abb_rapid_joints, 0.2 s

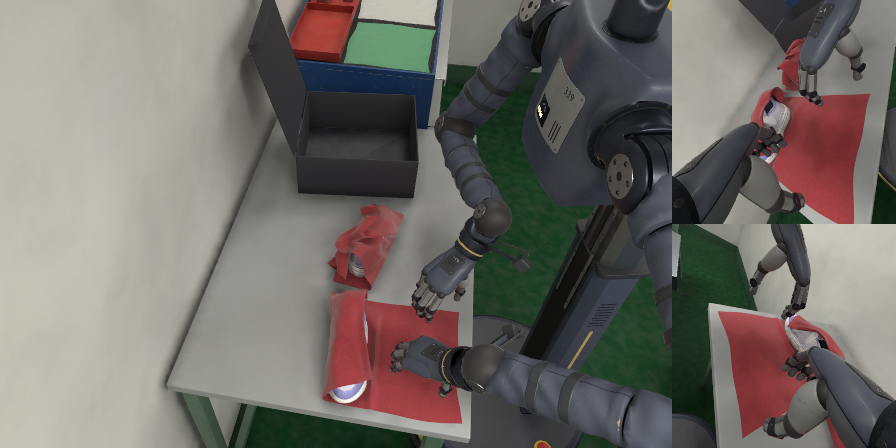R joints 24 11 -89 110 -9 -80 61, 276 109 74, 1 0 -100, 84 54 1, 70, tips 15 4 124, 21 90 125, 4 89 125, -13 90 122, -27 88 109. L joints 1 76 -45 119 64 -25 -17, 341 274 97, 1 -1 -100, -61 79 -1, 70, tips 15 -4 125, 21 -89 125, 4 -89 125, -12 -89 121, -28 -92 108. Torso joints 841. Base. Camera 534 762 1055, -4 -67 -74, -100 5 0
T_ROB_R: MoveAbsJ [23.5,11.1,-89.2,110.0,-8.6,-79.9,60.9], vmax, fine, tool0;
T_ROB_R: g_MoveTo 70.4;
T_ROB_R: Set_thumb [14.8,3.9,124.5];
T_ROB_R: Set_index [20.7,89.6,124.9];
T_ROB_R: Set_middle [4.3,88.9,125.2];
T_ROB_R: Set_ring [-12.8,89.7,121.9];
T_ROB_R: Set_little [-27.0,88.1,109.5];
T_ROB_L: MoveAbsJ [0.9,76.3,-45.0,118.7,64.0,-24.5,-16.6], vmax, fine, tool0;
T_ROB_L: g_MoveTo 69.8;
T_ROB_L: Set_thumb [15.1,-4.4,124.7];
T_ROB_L: Set_index [21.2,-89.5,125.4];
T_ROB_L: Set_middle [4.3,-89.0,125.0];
T_ROB_L: Set_ring [-12.5,-89.4,121.2];
T_ROB_L: Set_little [-28.1,-91.9,108.3];
Set_torso [841.0];
Set_base [0.0,0.0,0.0];

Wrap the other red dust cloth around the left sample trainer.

T_ROB_R: MoveAbsJ [22.2,11.3,-91.1,108.4,-10.2,-76.7,60.9], vmax, fine, tool0;
T_ROB_R: g_MoveTo 70.6;
T_ROB_R: Set_thumb [14.9,3.5,124.3];
T_ROB_R: Set_index [20.7,89.8,125.2];
T_ROB_R: Set_ring [-12.8,89.9,121.9];
T_ROB_R: Set_little [-27.7,91.6,108.1];
T_ROB_L: MoveAbsJ [-0.3,77.4,-50.1,116.4,73.4,-19.4,-32.8], vmax, fine, tool0;
T_ROB_L: g_MoveTo 70.0;
T_ROB_L: Set_thumb [15.1,-4.2,124.4];
T_ROB_L: Set_index [21.2,-89.5,125.3];
T_ROB_L: Set_little [-27.6,-91.0,108.6];
